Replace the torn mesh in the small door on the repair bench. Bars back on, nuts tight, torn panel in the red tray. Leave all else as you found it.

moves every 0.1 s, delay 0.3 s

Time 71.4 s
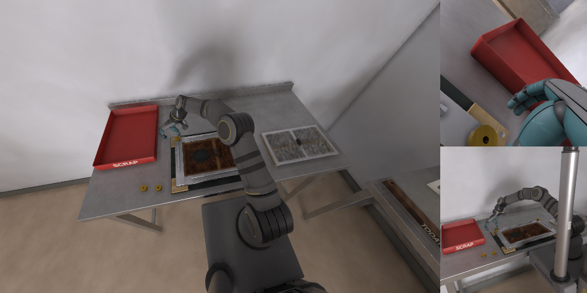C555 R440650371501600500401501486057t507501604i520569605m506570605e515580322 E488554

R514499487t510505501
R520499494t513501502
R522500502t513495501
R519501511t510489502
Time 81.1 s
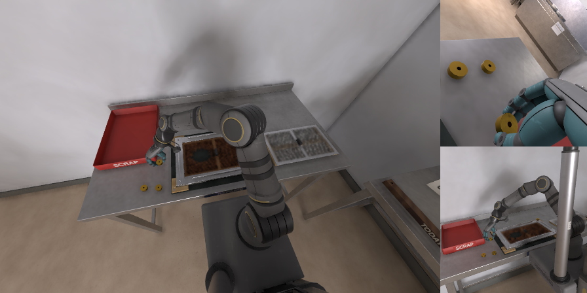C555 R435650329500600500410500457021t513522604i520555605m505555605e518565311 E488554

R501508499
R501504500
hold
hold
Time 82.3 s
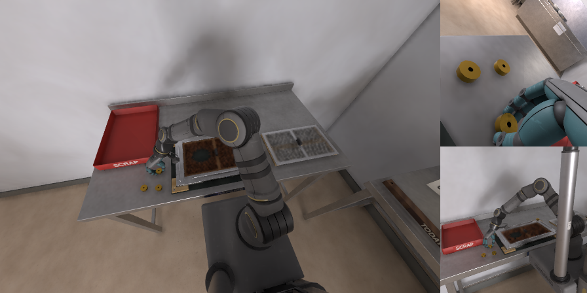C555 R434657325500600500410500457022t513521604i520555605m505555605e517568313 E488554

R501482501t500497500i500503500m500503500
R502475501500501500500i500504500m500504500
R505471503i500504500m500504500
R513470508500504500500
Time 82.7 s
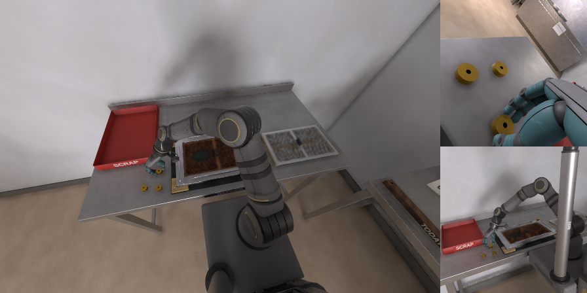C555 R434654325500600499410500457027t513518604i520558606m505558605e517566312 E488554

R522472515500506500500i500502500
R534480523500510500500
R543489528500512500500
R546499530500513499500
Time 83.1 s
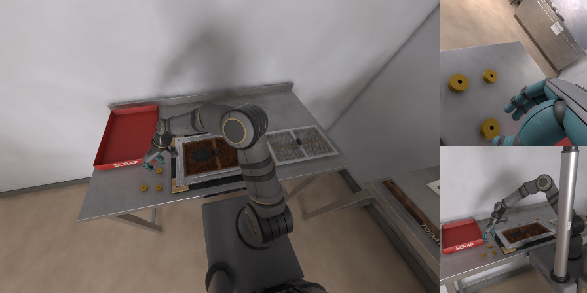C555 R437645327500600500408500460032t512517604i520561605m505562605e521562308 E488554

R542506528500513499500
R532510521500510500500
R522511515500507500500
R513508508
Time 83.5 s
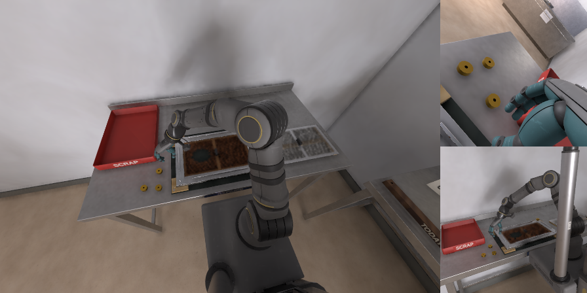C555 R450643337500600500404500473033t512517604i520562605m505562605e529558305 E488554

hold
hold
hold
hold
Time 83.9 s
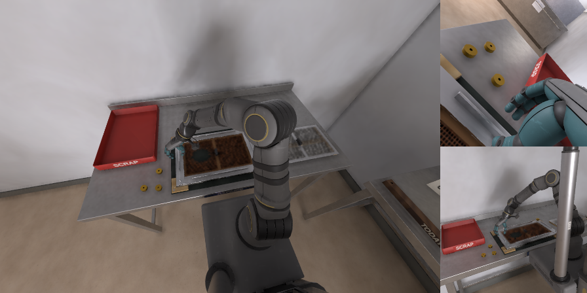C555 R456646340500600500402500479033t512517604i520562605m505562605e531557305 E488554

R500501500t500505500i500495500m501495500
R500503500
R500507500t500505500i500494500m500495500
R501510500t500504500i500494500m500495500
R501511500t500504500i500494500m500495500
R501510501t500504500i500494500m500495500
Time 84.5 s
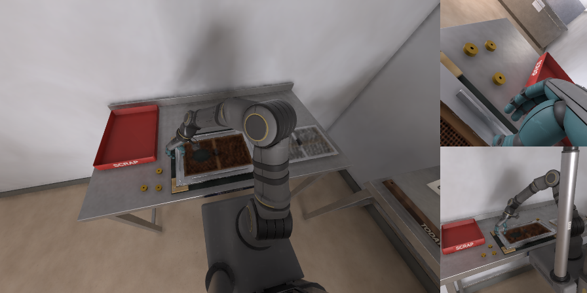C555 R456646340500600500402500479025t513520604i520558605m506558605e531558306 E488554

R501508501t500504500i500494500m500495500
R500506501t500504500i500494500m500495500
Rt500504500i500494500m500495500
Rt500504500i500494500m500495500
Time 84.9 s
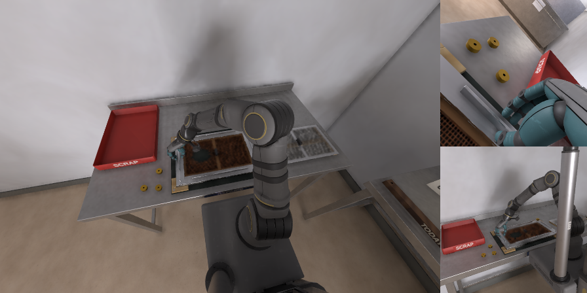C555 R456650340500600500402500479015t513525604i520551606m506552605e531559308 E488554

R501500500t500505500i500494499m500495500
Rt500505500i499498499m500495500
Rt500505500m500496500
Rt501508497i498494498m499496498
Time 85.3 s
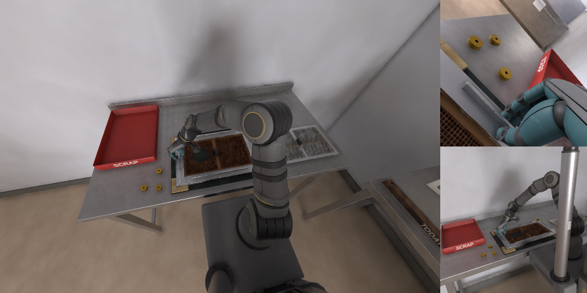C555 R456651340500600500402500479004t513529604i521545606m506547605e531560308 E488554

Rt503525488i496485494m498488493
Rt506537475i494477488m498481486
Rt507539472i493476487m497479485
Rt506540471i491476486m495479485
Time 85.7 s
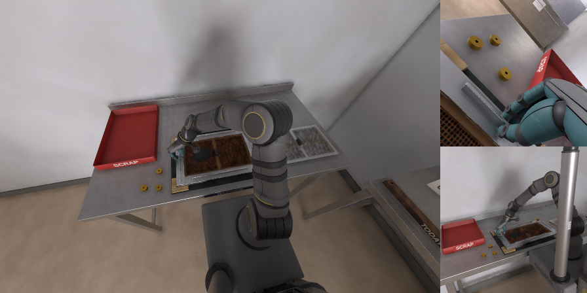C555 R456651340500600500402500479000t513532605i520544606m505545606e531560308 E488554

R501498501
R501496501t507539472i492475486
R501492501i491476486
R501487500
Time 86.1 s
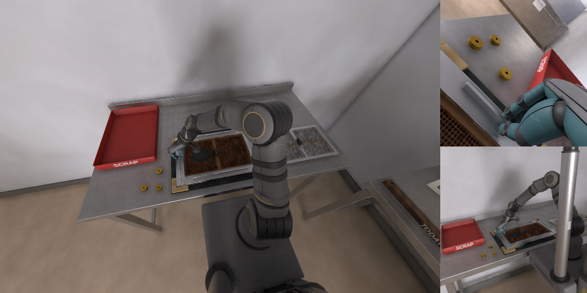C555 R456651340500600500402500479000t513534604i520543606m506544605e531560308 E488554

R501482500
R501480500
R501482501
R501485501
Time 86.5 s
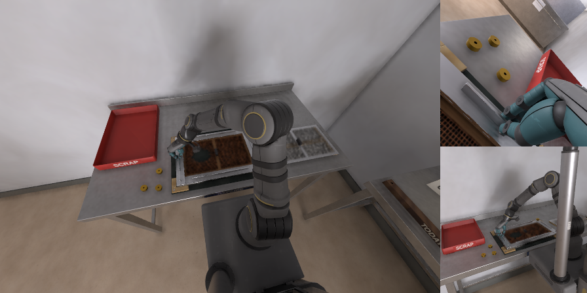C555 R456649340500600500402500479000t513534604i521543606m506544605e531558307 E488554

R501490500
hold
hold
hold
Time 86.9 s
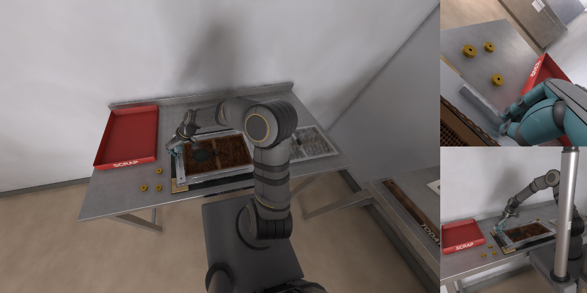C555 R456644340500600500402500479000t513533604i521543606m506544605e531557304 E488554

hold
R503498503500502500500
R507496506500504500500
R515494511500509500500
R522494515500513500500
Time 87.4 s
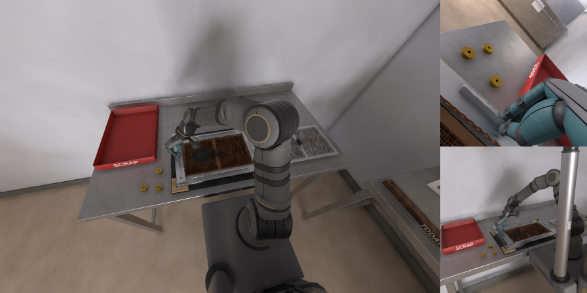C555 R456643340500600500402500479000t513533604i521543606m506544605e531556304 E488554

R529494521501518500500
R535496525501521500500
R538497528501523500500
R539499528501524500500
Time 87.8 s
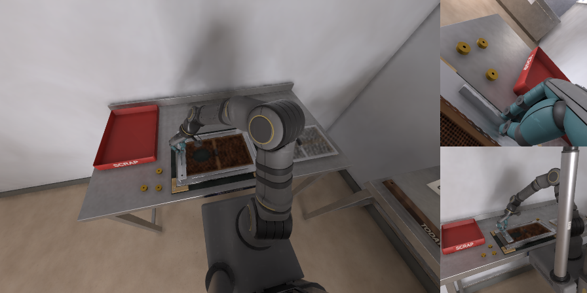C555 R462641345500600500400500492000t513533604i521543606m506544605e534555301 E488554

R539499528501524499500
R539499528502525499500
R539499528502524500500
R540499528502524500500
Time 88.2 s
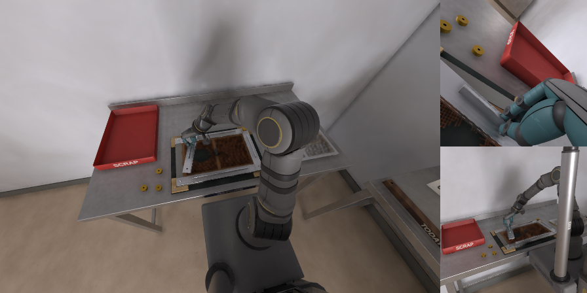C555 R474641354501600501402500518000t513533604i521543606m506544605e537552297 E488554

R539499528501524500500
R539499528501524500500
R539499528501525500500
R539499528502525500500
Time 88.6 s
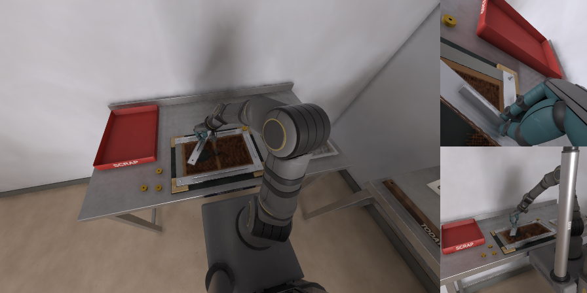C555 R486641363501600502410500544000t513533604i521543606m506544605e539551294 E488554

R539499528502524501500
R539499528502524501500
R539499528502524501500
R539499528502524500500
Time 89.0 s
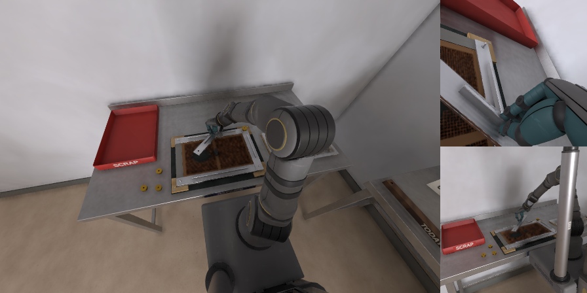C555 R498641372502600503426499567000t513533604i521543606m506544605e540551294 E488554

R539499528502524500500
R539499528502524501500
R539499528502524501500
R539499528502524501500
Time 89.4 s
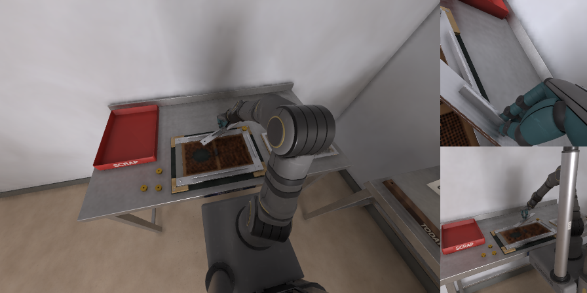C555 R511641382502600505446497584000t513533604i521543606m506544605e540551295 E488554

R539499528502525501500
R539499528502525501500
R539499528502525501500
R538499528502524501500
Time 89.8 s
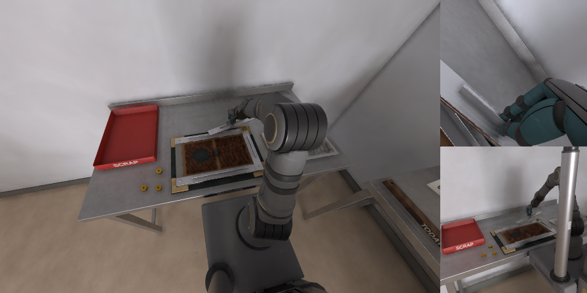C555 R523641391502600506471495596000t513533604i521543606m506544605e538553298 E488554

R538499528502524501500
R538499528502524501500
R539499528502524501500
R539500528502524501500
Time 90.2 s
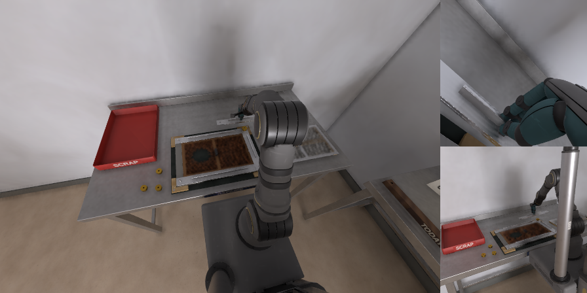C555 R536641400502600507498493600000t513533604i521543606m506544605e533556303 E488554

R538504527502523501500
R535509526502522501500
R530514522502519501500
R523517517502515501500
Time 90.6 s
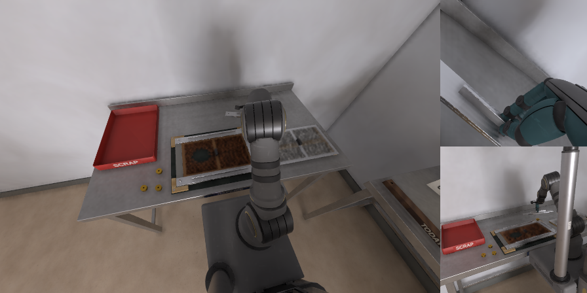C555 R548641409503600508525491596000t513533604i521543606m506544605e528562311 E488554

R516516510501510501500
R510513505
hold
R502503501500501500500
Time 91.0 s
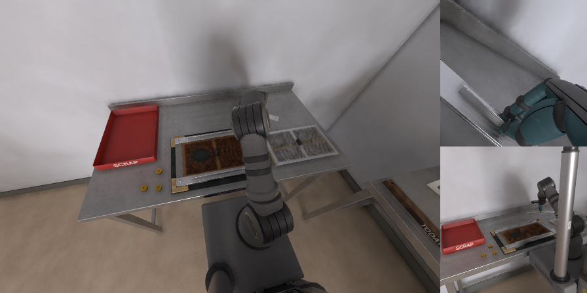C555 R556646416503600510543490590000t513533604i521543606m506544605e524570318 E488554

hold
hold
hold
R500501499501500500500i491476486m497478484
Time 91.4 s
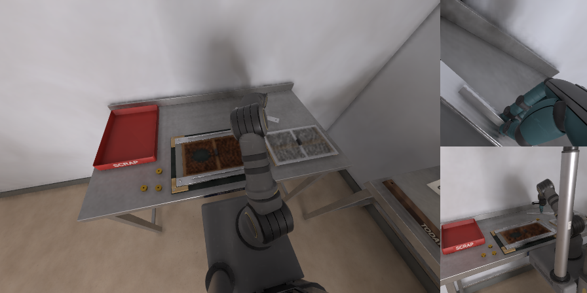C555 R558648416503600509545490589000t513533604i521543606m506544605e524572320 E488554

R499503499502501500500
R499507499
R499511499502501500500
R500514499
R500515499
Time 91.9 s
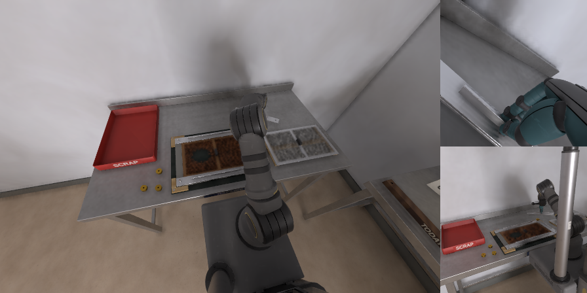C555 R557649416503599510545489589000t513533604i521543606m505544605e524572320 E488554

R500512500
R501509500
hold
hold
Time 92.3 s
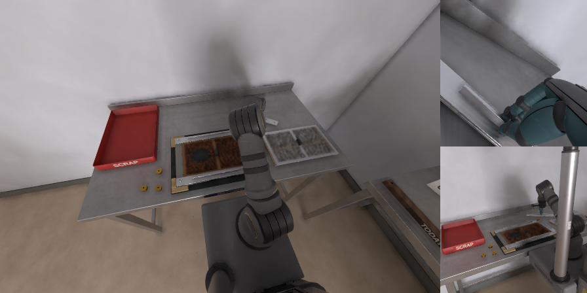C555 R557654416503599512546488588000t513533604i521543606m505544605e524574321 E488554

hold
hold
hold
Rt505531482i493481490m498483489
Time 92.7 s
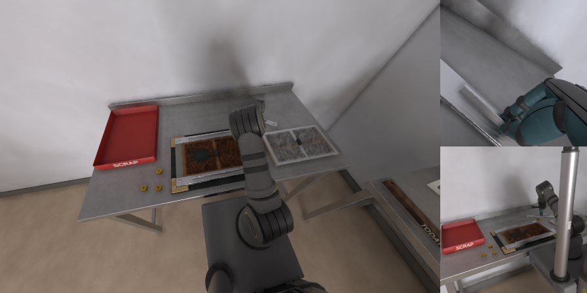C555 R557656416503599512546488588000t513533604i521543606m505544605e524574321 E488554

R500498500t502512496i498493498m499494497
R500496500t500499500i500501500m500501500
R500494500t500499500m500501500
R500489500t500499500i500504501m500502500
R500484500t500500499i500504500m500502499
R500477499501502501500t500497499i500510500m500506499
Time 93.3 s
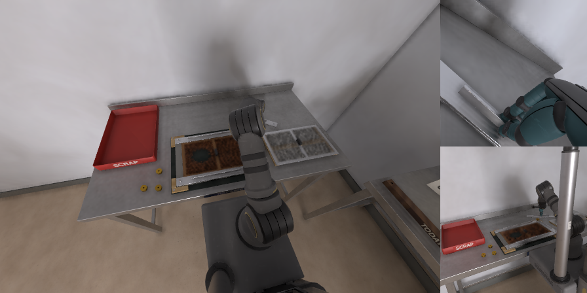C555 R557655416503599512546488588001t512531605i521543606m505545606e524574321 E488554

R498474497500504501500t500490500i500515500m500511500
R495474493499510502500t500485500i500517499m500515500
R492475489499517502500t500483500i500519499m500517500
R488480484498525503500t500489500e457511489
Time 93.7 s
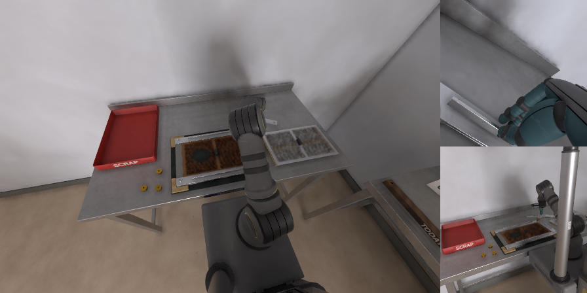C555 R557650416503599512547488588006t512529604i520547606m505549605e523572319 E488554

R485484479498531503500m500507500e453518489
R483489477498536504500e455524491
R483493475498538503500
R483497475497539503500
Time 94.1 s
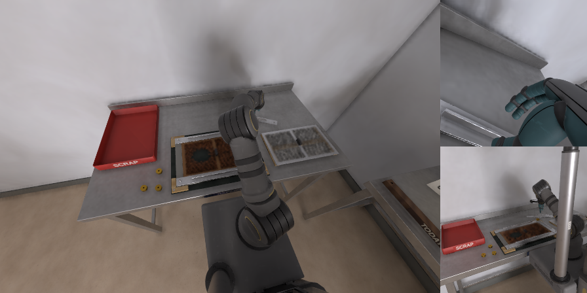C555 R554642412502599510563491577041t512512604i520566605m505566605e512574315 E488554

R482499474497539503500
R482500474497540503500
R483501474497540502500
R483503474496539502500
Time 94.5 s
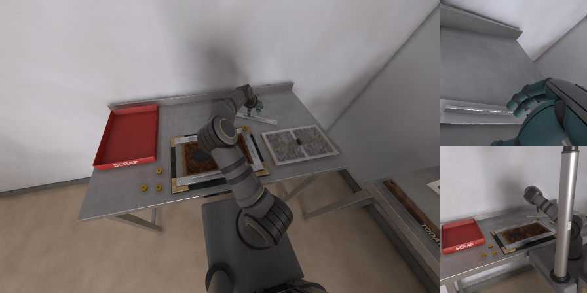C555 R549640404501600507589496545044t512511604i520568605m505567605e501581313 E488554

R484506475496538501500
R485509477496535501500
R487510480497531501500
R490510485497523501500
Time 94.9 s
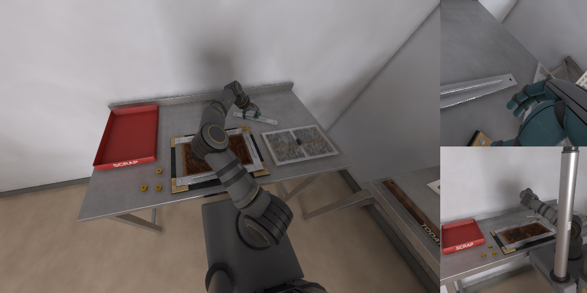C555 R543640395501600504600499503044t512511604i520568605m505567605e498587315 E488554

R494508489498516501500
R497505494
hold
hold
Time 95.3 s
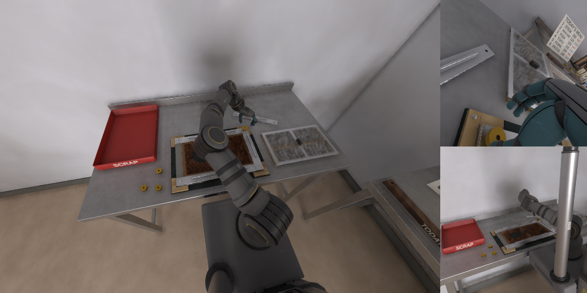C555 R539643389501600500595499470044t512511604i520568605m505567605e499591317 E488554

hold
R500502500t501504500i500497500m500498500
R500505499t501506500i500495500m500495500
R500509498500501501500i500495500
R500511498t500504500i500495500m500496500
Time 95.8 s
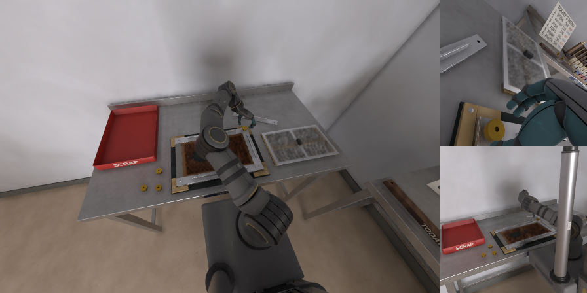C555 R538644388501600500594499466044t512511604i520568605m505567605e499591318 E488554

R500512499t500504500i500495500m500496500
R501512499i500495500m500496500
R501510499t500503500i500495500m500496500
R501507500t500504500i500495500m500496500
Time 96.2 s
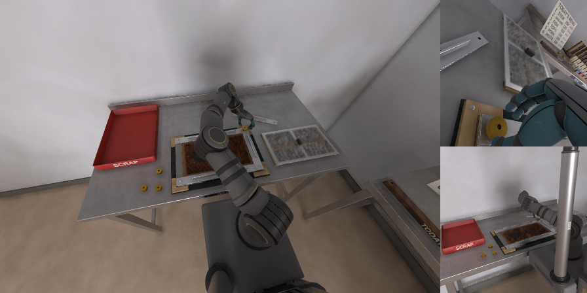C555 R538647387500600500594500465033t513517604i520562605m505562605e499592318 E488554

Ri500495500m500496500
Rt500504500i500497500m500496500
Rt500499500i500501500m500496500
R500501500500497500500m500496500
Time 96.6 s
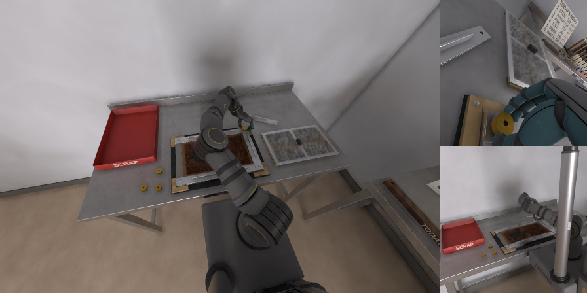C555 R538650387500600500594500465024t513520604i520557605m505557605e498593318 E488554

R501501500500486500500t500501500i500498500m500501500e489497489
R501500500500472500500t501511498i499493499m500497499
R501499500501462500500t501518495i499490497m500493497
R501499500501456500500t501515496m500494498
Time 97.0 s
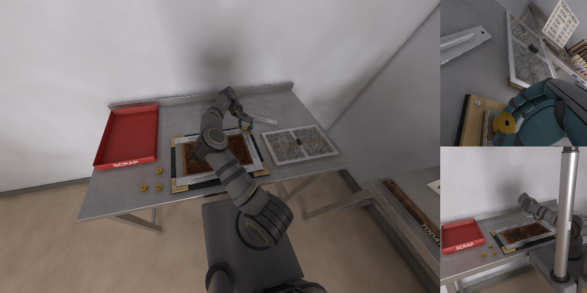C555 R538650387500600499595500468023t513520604i520557606m505554605e497593317 E488554

R501499501500449500500t501516495i499490497m500493497
R501499501500442500500
R500499501500437500500t502517495i498490497
R500499501501438500500t502518494i498489497m499492497
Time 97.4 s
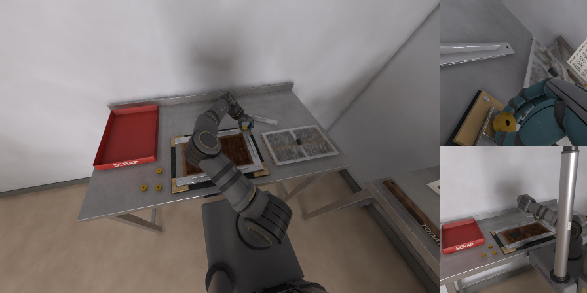C555 R538650387499600500599501514019t513523604i521556605m505553605e492586308 E488554

R500499501501455499500t503520493i498488496m499491496
R499499501501475499500t503522492i498487496m499490496
R499499501
Ri498486496
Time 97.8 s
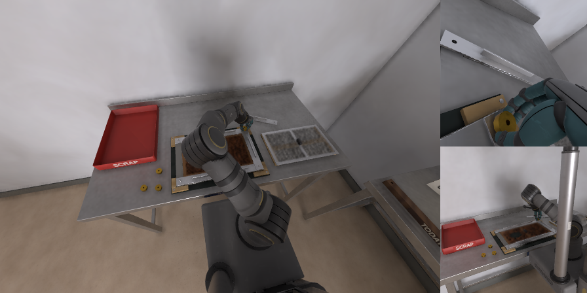C555 R538651387499600499570501572019t513524604i521556605m505553605e500569300 E488554

hold
hold
R503499501t501511497i499493498m500495498
R508499502t500499500i499500500m500499500
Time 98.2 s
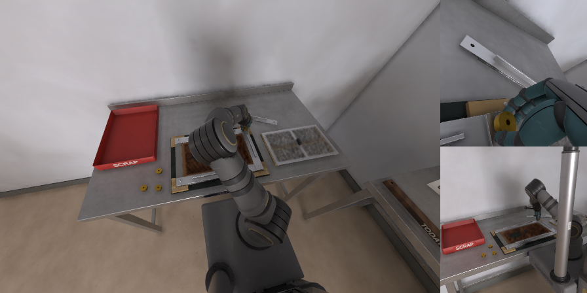C555 R538650387500600500564500577018t513524604i521556606m504553605e502567300 E488554

R515499504i500501500m500501500
R521499507t500499500i500502500m500502500
R524499513t499501499i500503500m500504500
R522499518t500503499i500504500m500504500
